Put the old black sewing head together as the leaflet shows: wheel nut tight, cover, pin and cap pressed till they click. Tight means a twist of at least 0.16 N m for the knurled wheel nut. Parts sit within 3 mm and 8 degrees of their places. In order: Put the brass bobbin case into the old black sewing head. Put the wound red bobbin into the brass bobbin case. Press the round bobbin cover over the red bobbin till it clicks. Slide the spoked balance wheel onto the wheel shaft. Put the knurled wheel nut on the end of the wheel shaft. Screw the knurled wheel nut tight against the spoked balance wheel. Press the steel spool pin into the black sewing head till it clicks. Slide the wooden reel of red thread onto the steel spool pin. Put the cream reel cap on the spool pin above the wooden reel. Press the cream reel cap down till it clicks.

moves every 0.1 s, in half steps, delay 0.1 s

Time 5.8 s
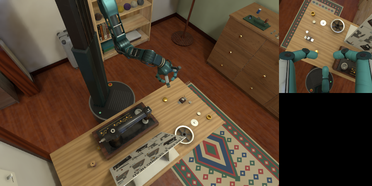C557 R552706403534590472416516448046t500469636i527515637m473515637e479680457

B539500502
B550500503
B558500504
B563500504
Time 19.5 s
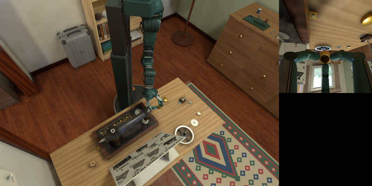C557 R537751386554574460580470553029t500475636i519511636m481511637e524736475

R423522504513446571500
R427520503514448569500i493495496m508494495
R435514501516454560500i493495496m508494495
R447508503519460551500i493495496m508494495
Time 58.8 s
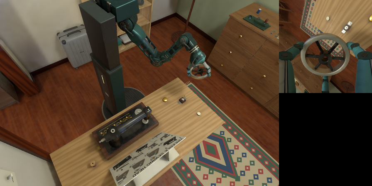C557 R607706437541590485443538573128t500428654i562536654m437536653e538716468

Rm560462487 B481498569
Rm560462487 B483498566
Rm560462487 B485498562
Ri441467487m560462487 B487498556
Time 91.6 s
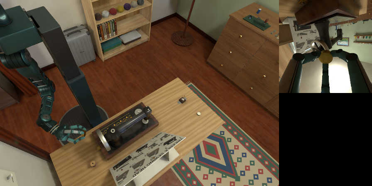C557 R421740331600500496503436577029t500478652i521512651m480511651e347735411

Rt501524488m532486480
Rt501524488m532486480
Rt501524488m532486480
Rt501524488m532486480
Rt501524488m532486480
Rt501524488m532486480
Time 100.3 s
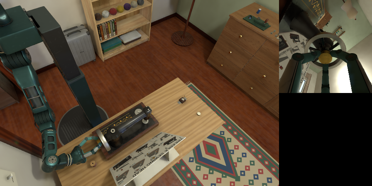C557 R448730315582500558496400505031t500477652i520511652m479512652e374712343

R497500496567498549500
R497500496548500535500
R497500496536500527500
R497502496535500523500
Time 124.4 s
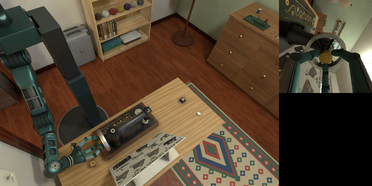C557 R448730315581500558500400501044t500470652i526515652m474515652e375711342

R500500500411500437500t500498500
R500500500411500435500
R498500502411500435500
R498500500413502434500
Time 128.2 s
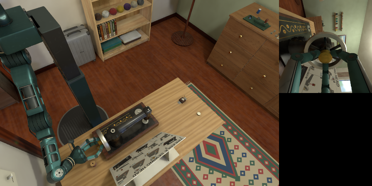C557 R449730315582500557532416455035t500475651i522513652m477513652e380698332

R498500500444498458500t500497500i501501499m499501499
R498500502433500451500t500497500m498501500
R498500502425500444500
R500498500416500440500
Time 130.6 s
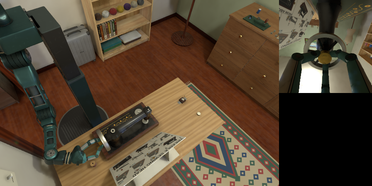C557 R449730316582500558453442566030t500476652i519511651m479512651e368722354

R497500496589500565500t500517492i480488488m522487488
R497500496589498565500i480489489m521487488
R497502496589498565500t500516493
R497502496586498562500i481489490m521488489
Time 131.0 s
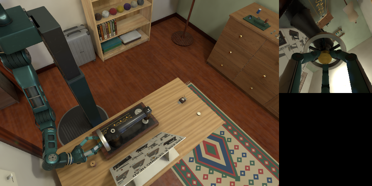C557 R449730316582500558490401513030t500476651i519511651m479512652e374712343

R497502496570500551500
R498502498553500540500
R497502496543500532500t500515493m520488489
R497504496541498530500t500515494i482490490
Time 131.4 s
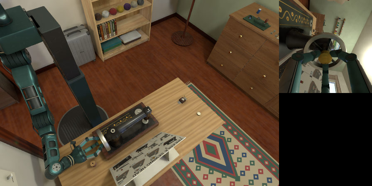C557 R449730315582500558523408467030t500476651i519511652m479512652e379701334

R496504499531498522500m519488490
R496504499515500511500t500514494
hold
Rm518489490
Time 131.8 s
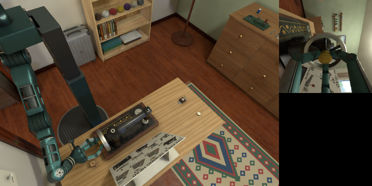C557 R449730315581500558534419452030t500476652i519511652m479512652e382693330

Rt500512495i484491492m517490492
Rt500506498i492496497m508495497
Rt500499500i500500501m501500500
R498504498493500493500i501500500m499500500
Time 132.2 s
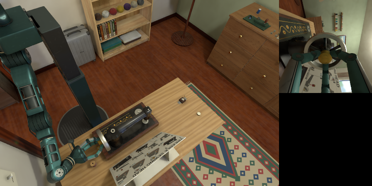C557 R449730315581500558534419452032t500475652i520512652m478513652e382693330

R498504498481500486500t500499499i501500499m499501499
R498502500462500473500t500498500i501500499m499501500
R498500502445500460500t500497500i501501499m498501500
R498500502433500451500t500495500i504503499m496502500
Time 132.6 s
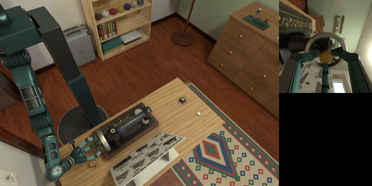C557 R449730315581501558519405475038t500473652i523513652m476514652e378705337

R500498500425500442500t500496501i505503500m496502500
R500498500418500437500
R500500500413500436500
R498500500411502437500t500499500
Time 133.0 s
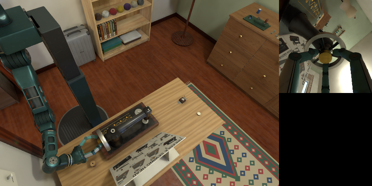C557 R449730315581500559477408532047t500469653i528516652m473516652e372717347

R498500502411502437500
R500500502411500437500
R500502500413500436500
R500502498419502441500
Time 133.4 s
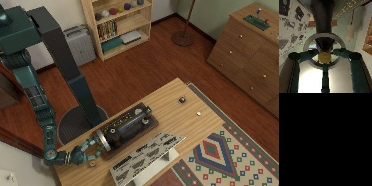C557 R449730315581500559445462575048t500468653i528516652m472516652e367723356

R500504498445502460500
hold
hold
hold
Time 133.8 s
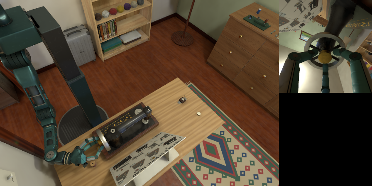C557 R449730315581500558442491581048t500468653i528516652m472516652e367724357

Rt500505500i496498500m504498500
hold
R500500500502500502500t500505500i496498500m504498500
R500498500505500503500t500504500i496498500m504498500
R500498500514500509500i496498500
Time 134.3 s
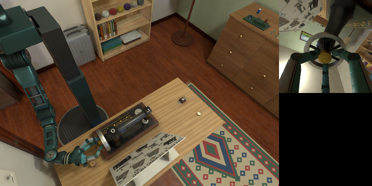C557 R449730315581500558442489581037t500474653i524514652m477513652e367724357

R500500502526500519500t500512495i485492493m515491493
R498500502550500537500t500519491i478487488m523487487
R498500500574500554500t500514494i486492493m517490492
R498500498587500564500t500514494i486492493m517490492
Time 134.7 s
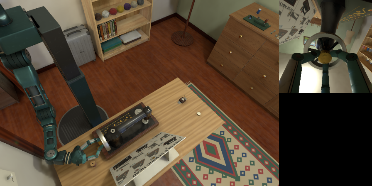C557 R449730315581499558449450570031t500476652i519511651m479512651e368723355

R498500498589500565500t500516493i484491492m518489490
R498502498589500565500t500517492i483490490m520488488
R498502498589500565500t500518491i481489489m522487487
R498502498589498565500t500520491i479488488m524486486
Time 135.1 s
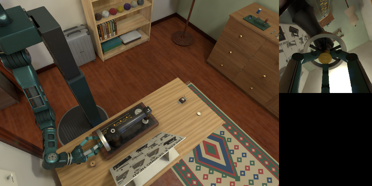C557 R449730315582500557485403521030t500476652i520511651m479512651e373715346

R496502499586498562500
R496502499572498551500t500520490i478487487m524485485
R496502499553498540500i479487487
R496502499543498532500t500519491i479488488m523486486
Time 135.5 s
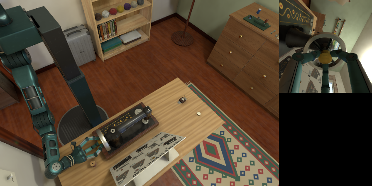C557 R449730315582500558520407471030t500477652i520511651m479512651e378704336

R496504499541500530500
R496504499531500522500
hold
hold
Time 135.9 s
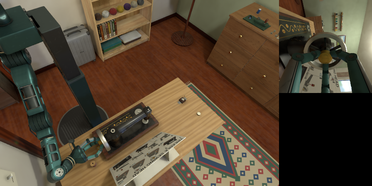C557 R449730315582500558534419452030t500477652i520511651m479512651e382693330

hold
Rt500513494i486492493m516490492
R496502499498500498500t500503499i496498499m504498499
R496504499488500490500t500499500i501500500m499500500
R496504501474500481500t500499500m499501500
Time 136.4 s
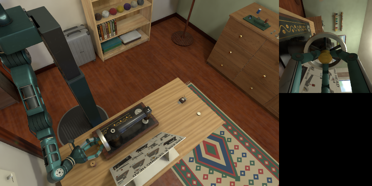C557 R449730315582500558532417455033t500475652i521512652m478513652e381696331

R496502501454500467500t500499499i501500499m499501499
R498500500440498455500t500498499i500500499m499501499
R500500502428500447500t500495500i502501500m497502500
R500498502420500441500t500495501i504502501m496503501
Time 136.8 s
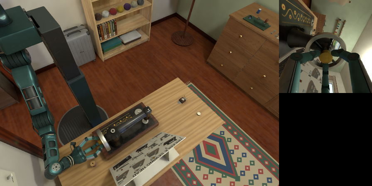C557 R449730315581500558506400492039t500472651i524514651m476514651e376709340

R498500502413500436500t500496501i504503501
R498498500411500435500
R498500500413500436500
R500500500413500436500
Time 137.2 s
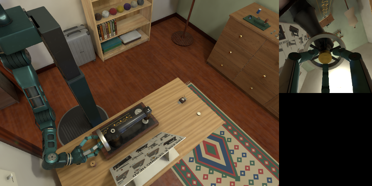C557 R449730315581500559463422551047t500469652i528516652m472516652e370720351

R500502500413502436500
R500502500413502436500
R500502500428502447500
R500502498459502472500
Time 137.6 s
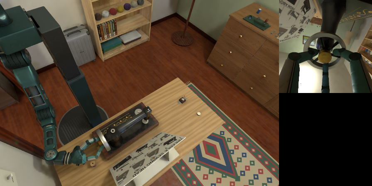C557 R449730315581500558442484580047t500469652i528516652m472516652e367724357

R500502498486502491500
hold
R500500502
Rt500504500i497498500m504498500
Ri496498500
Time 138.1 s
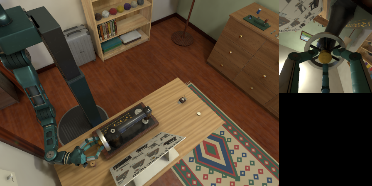C557 R449730315582500558443492581047t500469652i528516652m472516652e367724357

R500500500502498502500t500504500i496498500m504498500
Rt500504500i496498500m504498500
R500500500507500505500t500501500i498499500m502499500
R498500500517500513500t500512495i485491493m516491493
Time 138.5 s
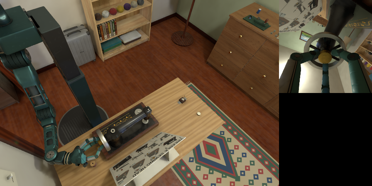C557 R449730315581500558442490581037t500473652i523513652m477513652e367724357

R498500502533500524500t500523489i472484483m529483482
R498500502560500543500t500519491i479488488m523487486
R498500500579500557500t500520490i479488487m524486485
R498500498589500563500t500522489i477487485m526485483
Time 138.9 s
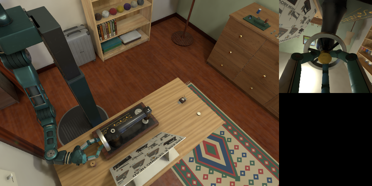C557 R449730316581500558449453572030t500475651i519511651m479512651e368723355

R498500498589500565500t500524488i474485483m529483481
R497500496589498565500t500527485i471483479m533481476
R497500496591498565500
R497502496591498565500t500526486
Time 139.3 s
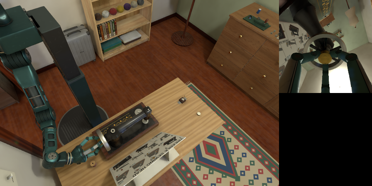C557 R449730316582499558482405524030t500476651i519511650m479512651e373715345

R497502496582498561500i470482478m533480475
R495502497565498548500t500527485i469482477m534480474
R495502497548500537500m534480474
R495502497543500532500m534479474
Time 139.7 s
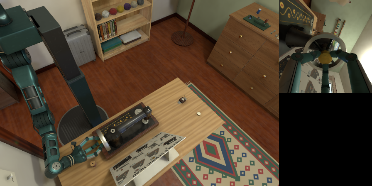C557 R449730316582500558519406472029t500477651i519511650m479512651e379703336

R495504497541498528500m534479474
R495504497526498517500
R495502497510500508500
hold
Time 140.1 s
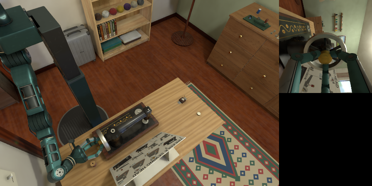C557 R449730316581499558534419452029t500476651i519511650m480512651e382692329

hold
R495504497500500498500t500521489i475486484m527483482
R495504497497500496500t500507497i491495496m510494496
R495504497488500490500t500499500i500500501m500500501
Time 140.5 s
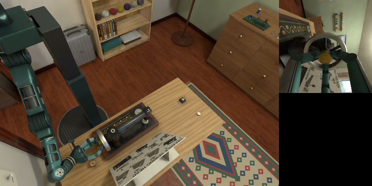C557 R449730316581500558534419453030t500476651i519511651m479512651e382693330

R496504499474500481500t500499500i501500500m499500500
R498502498455500468500t500499499i501500499m499501499
R498502500440500457500t500498500i500500499m499501499
R498500500430500447500t500497500i500500499m498501499
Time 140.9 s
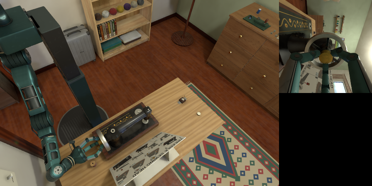C557 R449730315581501558520406474036t500474650i523513652m477513652e377706338

R498500502420500441500t500499500i500500499
R498500500413500436500
R500500500411500435500
R500500500413500436500
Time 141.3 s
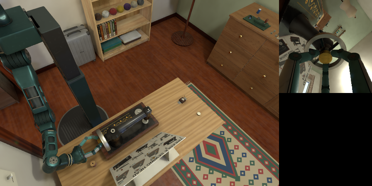C557 R449730315581500558478407531039t500472651i523513651m475514651e371718349

R500500502413500436500t500499501i502501501m499501501
R498500502413502436500t500497501i503502501m498501501
R498500500413502436500t500497501i504502501m498501501
R500502498426502448500
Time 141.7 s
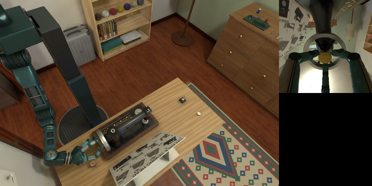C557 R449730316581500559446460574042t500470651i525514651m474515652e367724356

R502502498459502470500t500498501i502501501
hold
Rm499501500
hold
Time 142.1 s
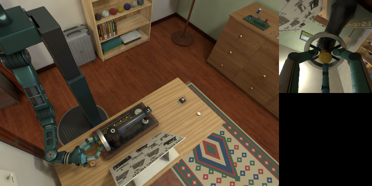C557 R449730315582500558442492581047t500468652i528516652m473516652e367724357

Rt500504500i496498500m503498500
R498500500500500502500t500510500i491495500m509495500
Rt500507498i491495497m509495497
R500500500502500502500t500501500i499500500m501500500
R500500502507500505500t500509497i491495496m509495496
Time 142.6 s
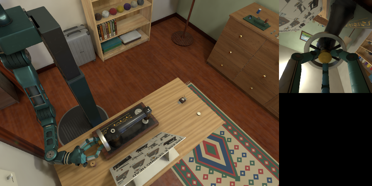C557 R449730315582500558442491581034t500474652i521512652m478513652e367724357

R498500500517500511500t500524489i473484484m527484484
R498500500533500524500t500536478i459476467m541476467
R498500500560498543500t500538475i458476462m543475462
R498500498579500557500i459476464
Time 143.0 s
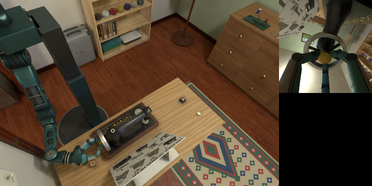C557 R449730316581500558445470578029t500476651i519511651m480511651e367724356

R497500496589500565500m542476463
R497502496591500567500
R497502496591500565500
R497502496589500565500
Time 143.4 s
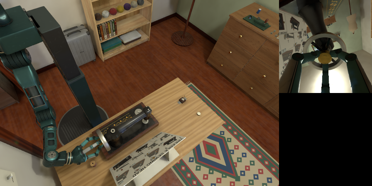C557 R449730316582499558472412539029t500477651i519511651m480511651e372717348

R495502497589498565500
R495504497584498562500
R495504497565500550500
R496504499551500539500
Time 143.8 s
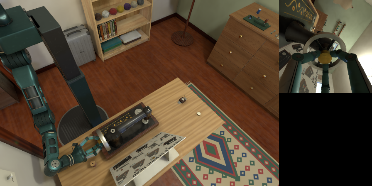C557 R449730316581499558513403480029t500477651i519511651m480511651e378705337

R495504497543500532500
R495504497539498529500
R494504499524498519500
R494504499510500510500
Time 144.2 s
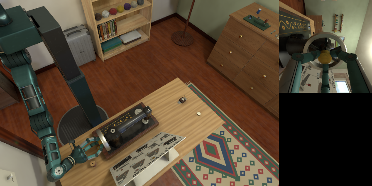C557 R450729315581499558532417454028t500477651i519511651m480511651e382693330

hold
hold
R494504499500500500500t500529484i467480476m534480475
Rt500511496i487492494m513492494
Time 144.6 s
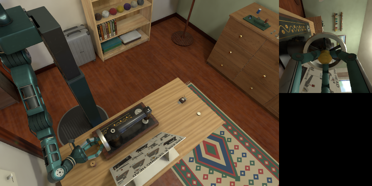C557 R450729315582500558534419453029t500477651i519511651m480511651e382694330

R494504499498500500500t500499500i500500501m500500501
R496504499496500499500t500499500i501500500m499500500
R496504501488500492500t500499499i501500499m499500499
R498504500476500482500t500499499i500500499m499500499
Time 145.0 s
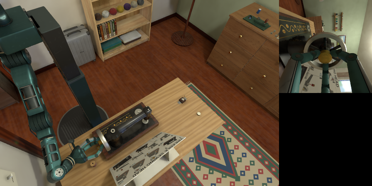C557 R449730315582500558532417454035t500474652i522513652m478513652e381696332

R498502500457500468500t500496499i504502499m496502499
R498500500440500457500t500495501i505503500m495503500
R498500502428500449500i505503500
R500500502421500443500t500498501i503502501m498501501
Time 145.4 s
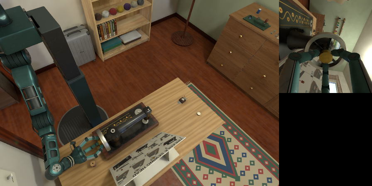C557 R449730315582500558510402486044t500470652i526515652m474515652e376710341

R500500500416500438500i501500501
R498498500413500436500
R498500500411500437500t500499500
R500500502411500435500
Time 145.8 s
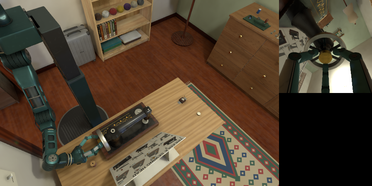C557 R449730315581500558468416544047t500469652i528516653m473516652e370720351

R500500500413500436500
R500502500414502438500
R500504498428502447500
R500502498459502470500
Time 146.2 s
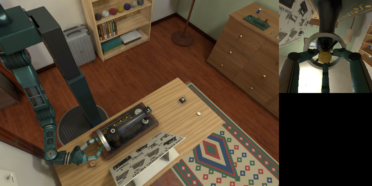C557 R449730316581500558443478579047t500468652i528516653m473516652e367724357

hold
hold
hold
Rt500504500i496497500m504498500
R500500502502500502500t500510500i491495500m508495500
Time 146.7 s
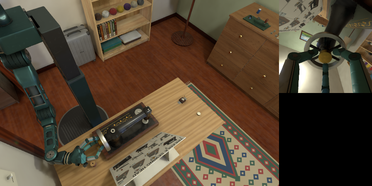C557 R449730315582500558442492581047t500468652i528516653m473516652e367724357

Rt500504499i494496498m506497498
R500500500505500503500t500517493i478487489m522488489
R498502500512500510500t500528485i467481477m533481477
R498502498526500519500t500534480i461478468m539477468
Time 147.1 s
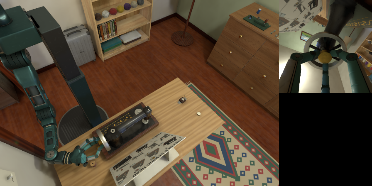C557 R449730316582500558443488581031t500475651i520511651m479512651e367724357

R496502499553498538500t500536477i459476463m541476464
R496502499574498554500
R496502499587500564500t500535478
R494502499591500567500i459476464
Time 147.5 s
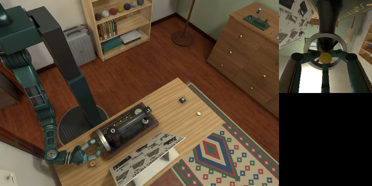C557 R450730316581499558452443566029t500477650i519511651m480511651e369722354

R494502499591500567500
R494502499591498567500
R494500499591498567500
R495498495589500565500t500532479i461477465
